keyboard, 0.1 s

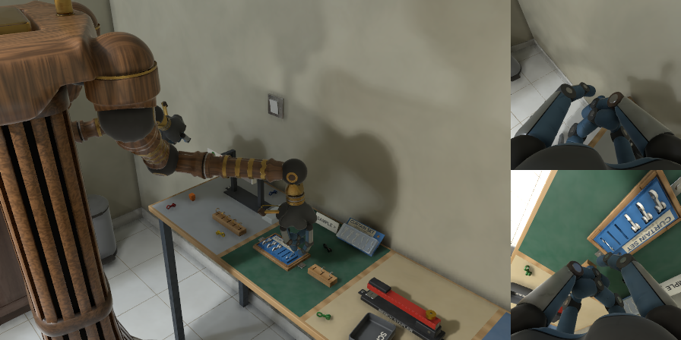R 122 979 1257, 6 100 -5, 77 -2 64, 0, tips 0 20 147, 15 0 179, 0 -24 109, -15 0 179. L -340 883 1942, 25 67 70, 51 -71 49, 0, tips 0 -20 147, 15 0 179, 0 24 107, -15 0 179. Base. Camera 1059, -1 48 88, 100 2 0

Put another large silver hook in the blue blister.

R> d5 r3 s9 i3 l5 thumb 0 1 2
